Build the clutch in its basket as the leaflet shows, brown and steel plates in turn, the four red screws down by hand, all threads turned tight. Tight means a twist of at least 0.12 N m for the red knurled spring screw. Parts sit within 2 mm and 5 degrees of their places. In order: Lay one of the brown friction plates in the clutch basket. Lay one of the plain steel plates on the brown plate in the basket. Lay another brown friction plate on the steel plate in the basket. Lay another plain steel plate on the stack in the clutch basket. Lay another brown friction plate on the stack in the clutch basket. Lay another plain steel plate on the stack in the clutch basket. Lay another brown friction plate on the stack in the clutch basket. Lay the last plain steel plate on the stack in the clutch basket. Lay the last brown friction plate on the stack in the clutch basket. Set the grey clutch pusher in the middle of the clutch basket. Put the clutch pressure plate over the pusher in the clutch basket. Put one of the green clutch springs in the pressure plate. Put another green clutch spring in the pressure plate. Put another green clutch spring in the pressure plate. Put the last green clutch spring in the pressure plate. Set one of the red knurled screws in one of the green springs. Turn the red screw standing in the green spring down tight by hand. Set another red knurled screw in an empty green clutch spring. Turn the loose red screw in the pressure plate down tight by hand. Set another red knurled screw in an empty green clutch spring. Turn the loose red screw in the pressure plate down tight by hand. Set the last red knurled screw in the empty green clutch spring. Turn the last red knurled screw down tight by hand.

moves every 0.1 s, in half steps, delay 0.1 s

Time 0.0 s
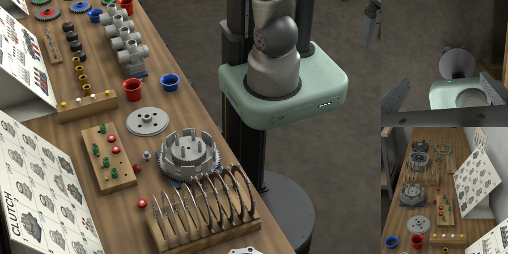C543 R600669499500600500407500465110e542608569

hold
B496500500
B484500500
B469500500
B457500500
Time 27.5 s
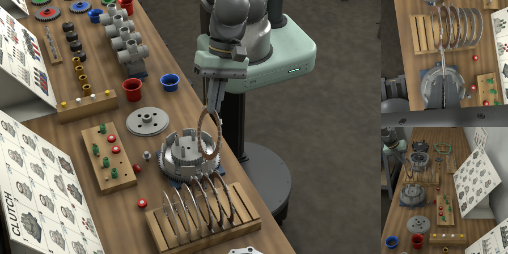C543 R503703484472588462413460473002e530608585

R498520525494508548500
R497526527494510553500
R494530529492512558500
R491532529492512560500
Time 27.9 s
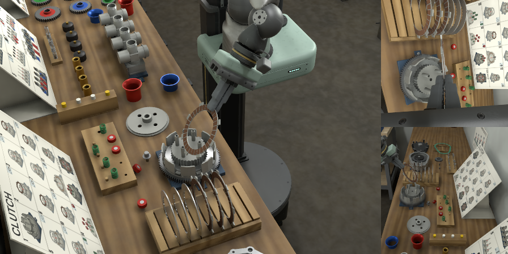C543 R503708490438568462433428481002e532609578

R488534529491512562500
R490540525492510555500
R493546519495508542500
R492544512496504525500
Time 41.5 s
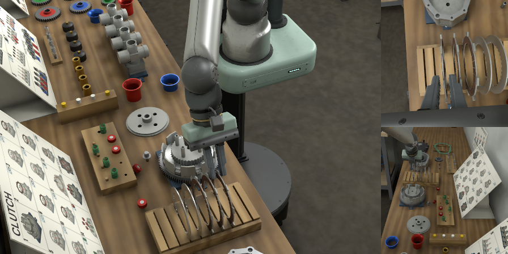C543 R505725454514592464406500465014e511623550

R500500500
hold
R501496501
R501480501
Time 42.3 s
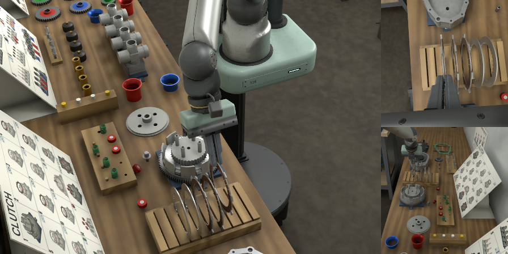C543 R503712458513592464406500465002e513618559

R473434581500502506500
R479452585497504527500
R490474579497508545500
R499494559497510551500
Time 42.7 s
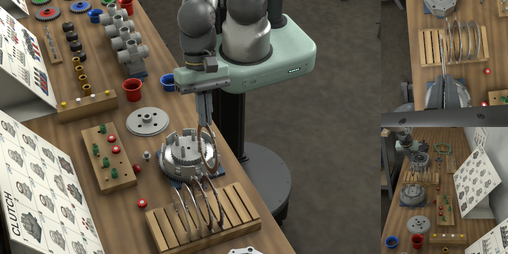C543 R499701476495592462407482468002e524610578

R503508540496510549500
R505516530496510547500
R508518527494508545500
R507518526494508545500
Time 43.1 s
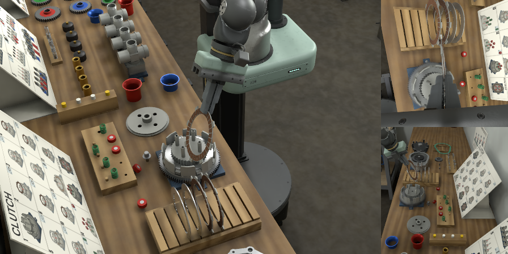C543 R500704484460583461418449476002e530608584

R505522527494510548500
R504528531494510556500
R501530534492512560500
R499532533491512562500
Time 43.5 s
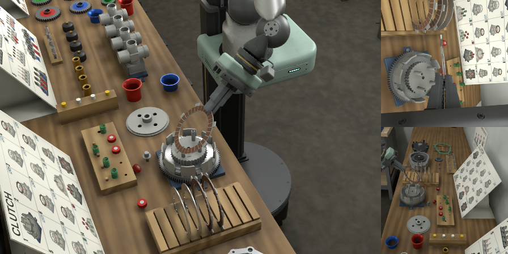C543 R501710492427557462444418484002e533610574

R497540527494510556500
R497546521494508545500
R496546517495506531500
R498540510498504515500
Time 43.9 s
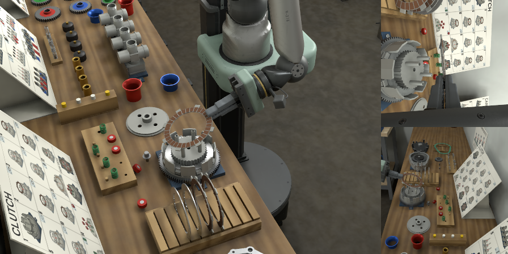C543 R500721497410525465476403491002e538621549

R500526503
R500510500
hold
hold
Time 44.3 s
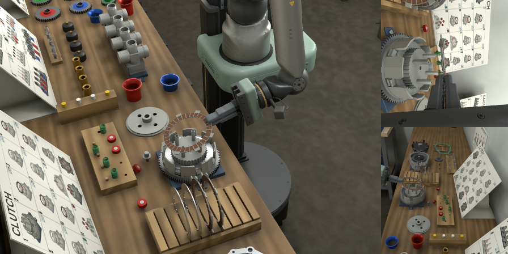C543 R500723497409525466477403491002e539624545

R499516501
R499532501
R500538500
R500536500
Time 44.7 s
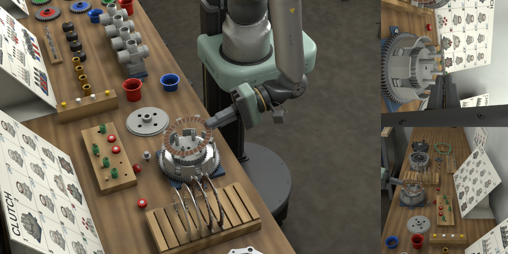C543 R500729497409525466477403491002e540628540

R500532500
R500528500
R501524501
R500520500500500500510
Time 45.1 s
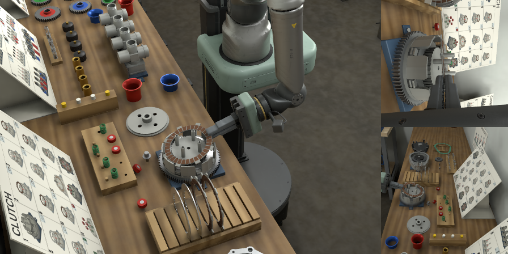C543 R500735497409525466477403491002e542633534

R500510500500500500507
R500502500
hold
R504500502
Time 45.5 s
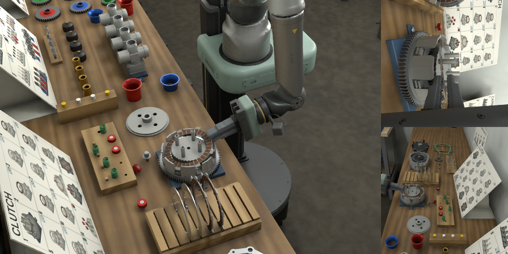C543 R500737497409525465477403491008e542634533

R518494508
R532486512500500494500
R531470507503496476500
R520454501505492458500
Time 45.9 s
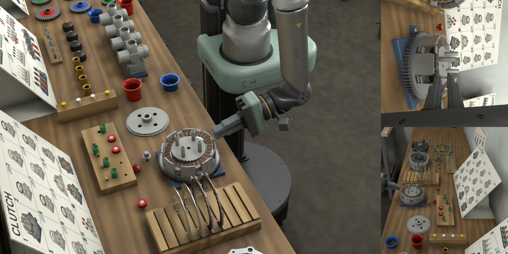C543 R506733499412532465469405490008e542627540

R509442498506490447500
R507438493508490440506
R498444483509490441500
R485456468506488447500
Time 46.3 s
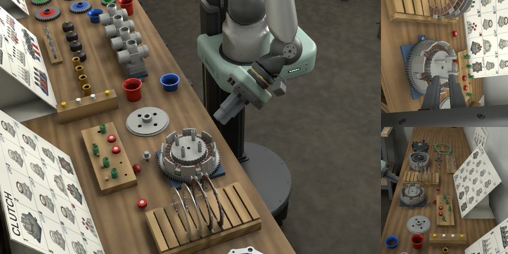C543 R507720497437568462433428482014e532610574

R477462456506490449500
R468470448504490456500
R458480438504490462500
R453486435504492465500
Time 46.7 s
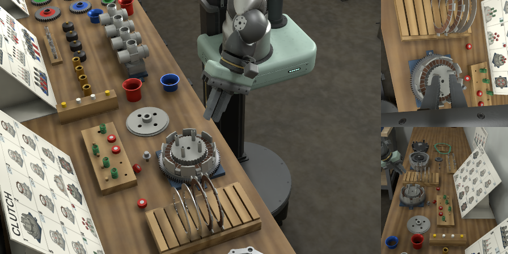C543 R499714486466586461415455474014e528609580

R449486430504492462500
R445486426504492459500e420524446
R445488420504492459500
R451500418504492462500
